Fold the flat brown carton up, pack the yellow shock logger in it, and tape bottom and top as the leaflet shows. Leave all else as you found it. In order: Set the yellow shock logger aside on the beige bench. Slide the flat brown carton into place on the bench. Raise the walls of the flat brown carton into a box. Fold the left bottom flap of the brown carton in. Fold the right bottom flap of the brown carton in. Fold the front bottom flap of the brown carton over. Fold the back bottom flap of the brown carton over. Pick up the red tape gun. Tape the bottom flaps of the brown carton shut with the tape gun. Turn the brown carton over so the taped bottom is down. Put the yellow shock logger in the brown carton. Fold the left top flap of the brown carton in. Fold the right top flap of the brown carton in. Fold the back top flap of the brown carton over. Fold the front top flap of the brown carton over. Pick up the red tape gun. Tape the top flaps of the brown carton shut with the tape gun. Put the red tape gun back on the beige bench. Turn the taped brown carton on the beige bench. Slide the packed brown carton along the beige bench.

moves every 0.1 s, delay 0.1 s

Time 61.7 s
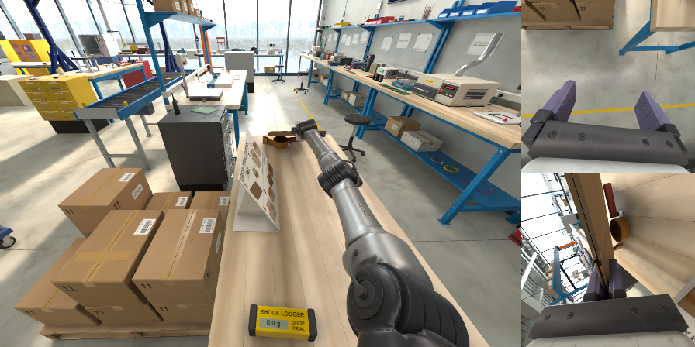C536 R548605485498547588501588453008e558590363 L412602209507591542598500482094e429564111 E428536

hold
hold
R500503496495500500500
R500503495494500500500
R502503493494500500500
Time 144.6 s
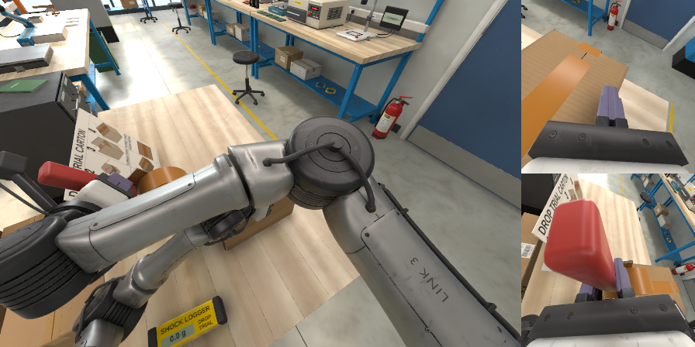C550 R430572302475543587571447546022e518547290 L506603322559545567577495436000e418626258 E488550

R499497499
R501483500
R505467502
R516457510500500501500
R528455518499500502500
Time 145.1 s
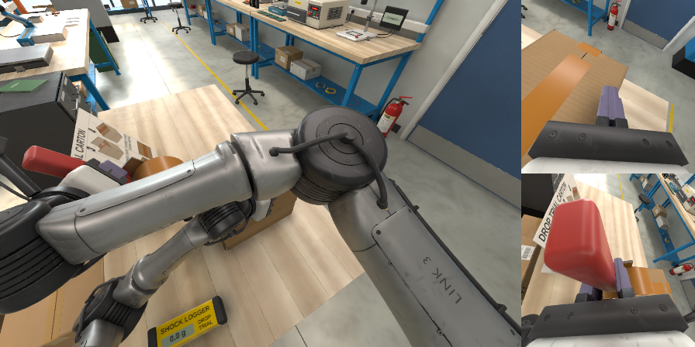C550 R431565302476543587571447546022e519543290 L506603322559546567577495436000e418626258 E488550

R538461525498499505500
R544469528497499508500 L501505500
R547477530496500509500 L500499500
R549482531495500509500 L498491498499500501540
R549486532495500508500 L488482491499502501540
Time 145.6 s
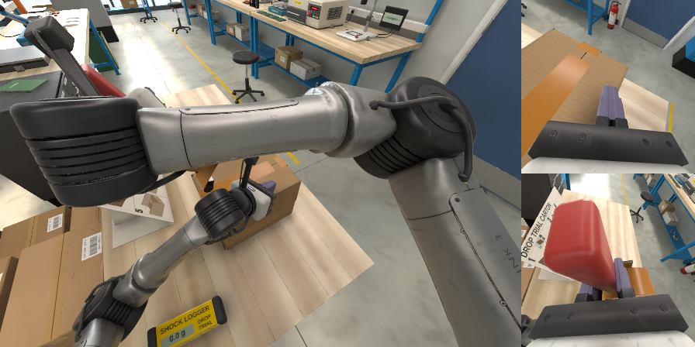C550 R454545317469545584577460550022e543538297 L505602322558547566577495436000e418626258 E488550

R550488533495500508500 L475477483499504502540
R550491533495500509500 L462475476499506503540
R551494533495500509500e555515500 L454473471498508504540
R551496533494500508500e552516497 L450473470498509504540
R551496534494500508500e549516494 L448473471499509503540
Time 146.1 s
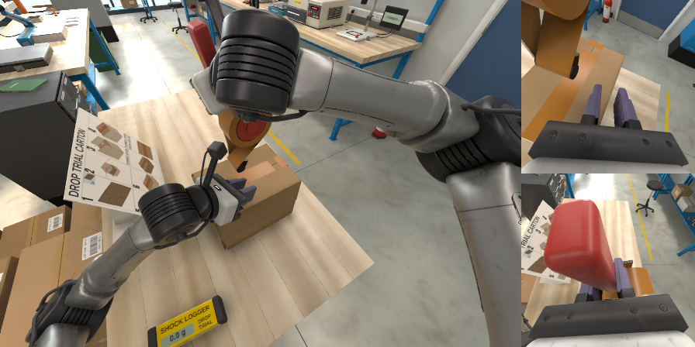C550 R479541333461547579582478553022e574545300 L491591312562550561571497430023e404618257 E488550

R550498534494501508500 L448474472499509503540
R551500533494501508500 L447475472499509503540
R551503532494500508500 L447475472499509503540
R550504532494500508500 L446475472498509503535
R541504527495501507500 L446475472498509503500
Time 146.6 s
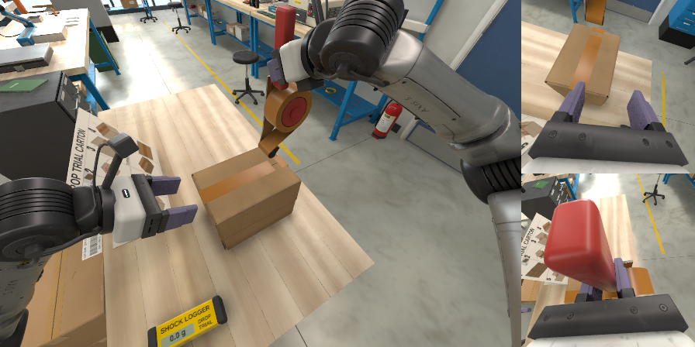C550 R509541353453549573584500554022e598555296 L459575295568555548558499419072e380607243 E488550

R531503520496501505500 L447476473499509503500
R516502510 L456480478499508502500
R505500503 L467485484499506501500
L482492492
hold
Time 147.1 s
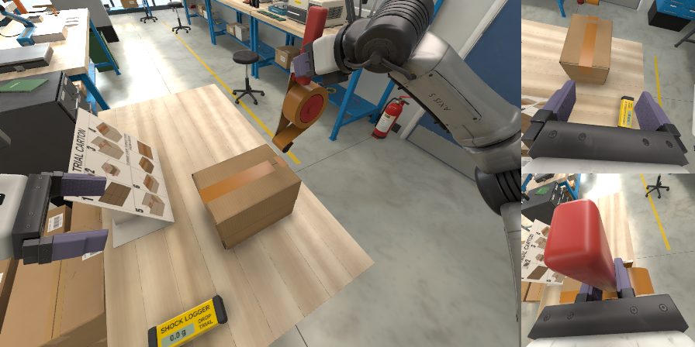C550 R520542360450550571584508553022e605560293 L436565284572558538547500412094e366598227 E488550

L500500500
hold
hold
hold
hold
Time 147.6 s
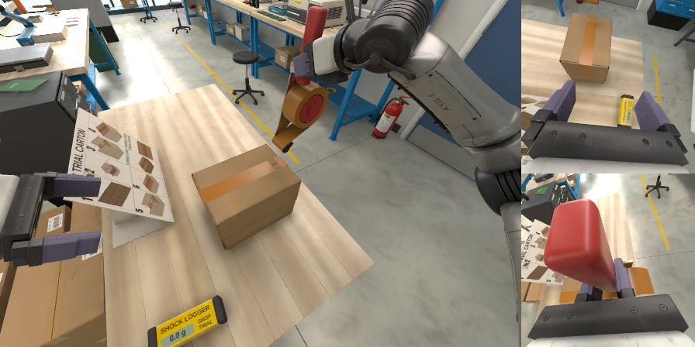C550 R520542360450550571584508553022e605560293 L436565284572559538547500412094e365598226 E488550

R499499500
hold
hold
R501499500500499501500
hold
R505500503 L508503505501499500460
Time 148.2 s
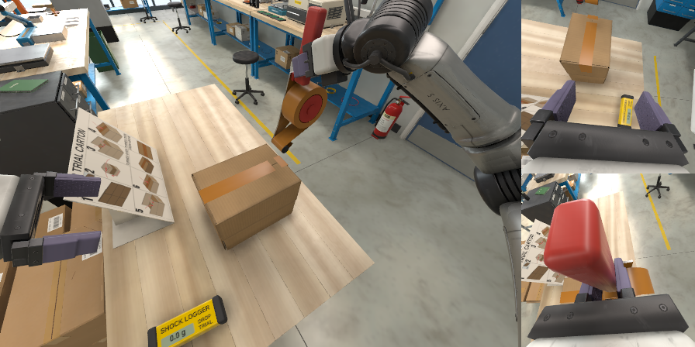C550 R520542360449550570584509554022e605560293 L436565284572559538547500412094e365598226 E488550

R511502507499501501500 L521508512501497499460
R518504511498501503500e510504495 L535513520500494499460
R521507513498500504500e512505494 L546516526501493498500e524512533
R522510514498500504500 L551519529501492497460e530516536
R523514515498500504500 L552521529501491497460e534517535
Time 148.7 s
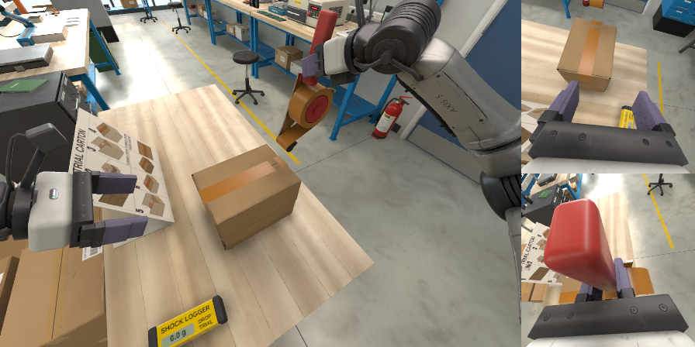C550 R525544363448549570584513553022e609562291 L447569290570558542552499415084e372601236 E488550

R523517514497500505500 L551520529501491497460
R521521513497500505500 L550521529502492497460
R519524512497501504500 L550523529502492497460
R518525511497501504500 L550524528501491497460
R515527509497500505500 L549525528501491496465
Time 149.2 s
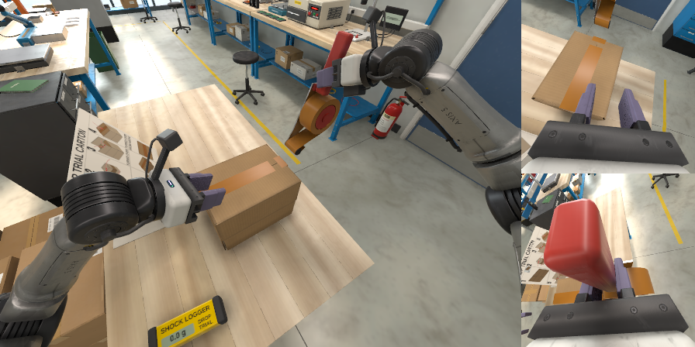C550 R537554371444548567582523552022e615569288 L475580305566553554564498423039e392610253 E488550

R512529507497500505500 L549527527502491496500
R508529505497500504500 L542529523502492497500
R505526503497500504500 L529527517501494498500
R501522501497500504500 L518522512501496498500
R498520499498500503500 L512515508
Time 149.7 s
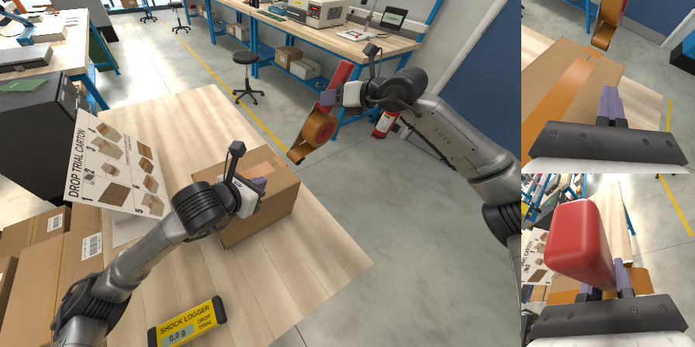C550 R544571375440547564580533550022e619578285 L500596319560548565575495434000e413620259 E488550

R498514499499500502500 L510510507
R500505500499500501500 L509508507
L507509505
L503512503
R496501497 L501510501
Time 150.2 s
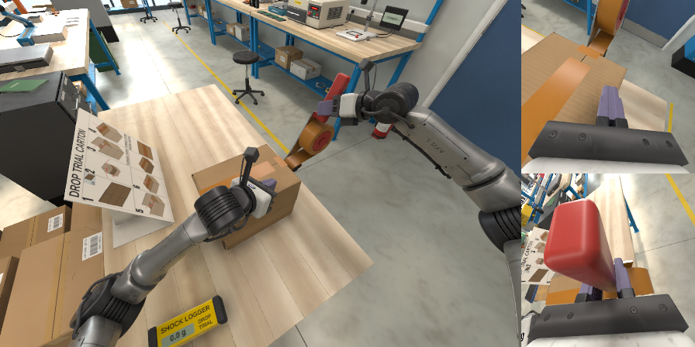C550 R543577374438547563579537549022e619581284 L506602323559546566576495435000e418624259 E488550

R489503493 L499507500
R487504491
R489501492 L500507499498500501500
R491499493
R492498494
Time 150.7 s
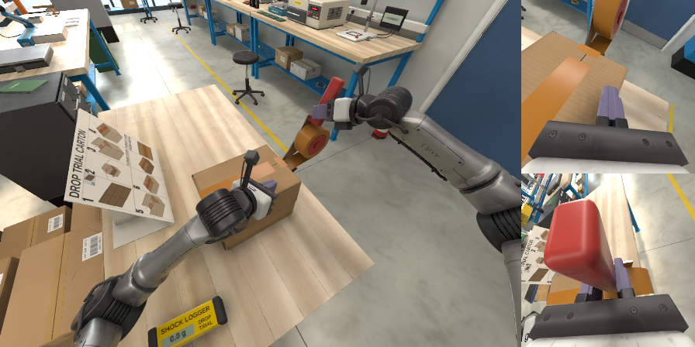C550 R539578372438547563579537549022e619581284 L506603323559545567576495435000e418625258 E488550

R494495495
R496489497
R498483498
R499482499
R499481498
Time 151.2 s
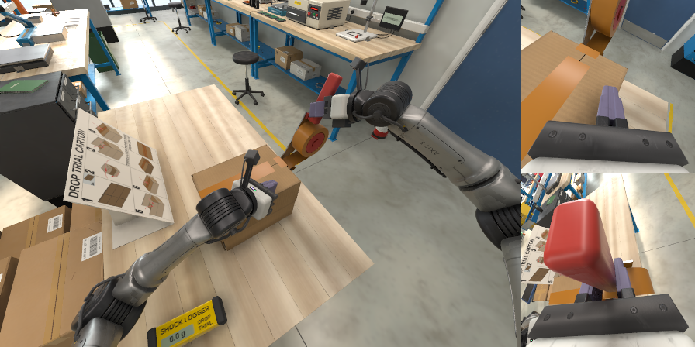C550 R537575370439547564579535550022e618579285 L506603323560545566576495435000e418625258 E488550

R499482498
R496480497500500501500
R491478495502500498500e496485504
R487480491503500496500e495486504
R485485489503500495500
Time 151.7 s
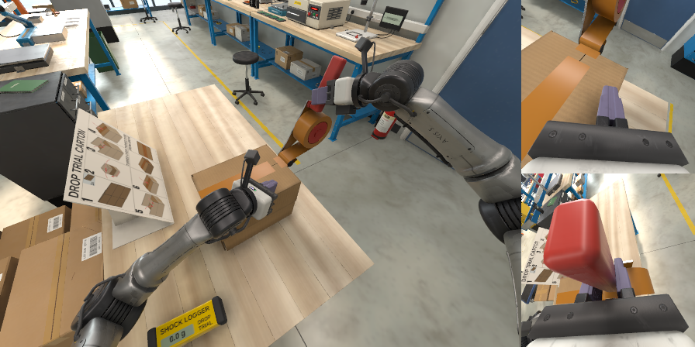C550 R535564369440547565580532550022e616574286 L506603323560545566576495435000e418625258 E488550

R483490488504500494500
R481495488504500495500
R480499487503499495500
R481500487502499496500
R483501488502500496500
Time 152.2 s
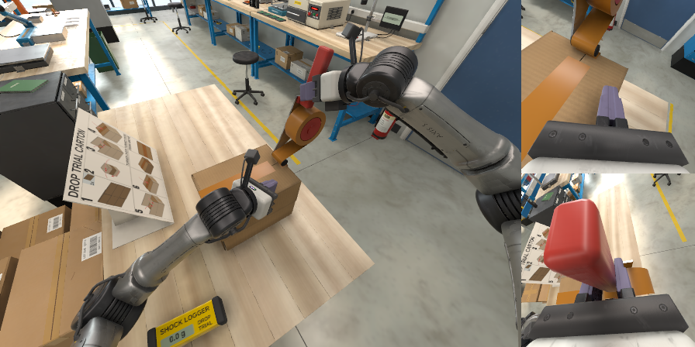C550 R527559364444548568583523552022e612570289 L506603323560545566576495435000e418625258 E488550

R483501488502500497500
R483501489502500496500
R483501489502500496500
R481501487502500496500
R477500485502500496500
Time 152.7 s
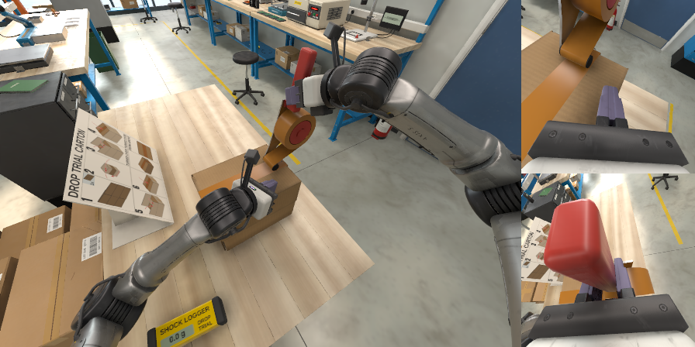C550 R516558357447549569584516553022e608569292 L506603323560545566576495435000e418625258 E488550

R480501487502500496500
R490502493
R498502497
hold
hold
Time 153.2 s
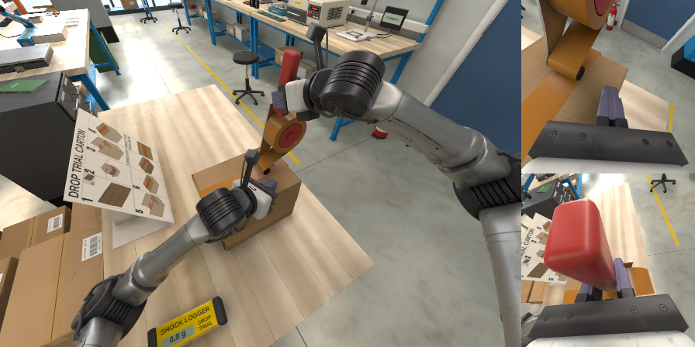C550 R509557353449549570584512553022e603567294 L506603323559545566576495435000e418625258 E488550

R487501491501500497500e491494504
R473500482503500495500e481488508
R462499475505499491500
R456499472507499488500
R453499470508499487500
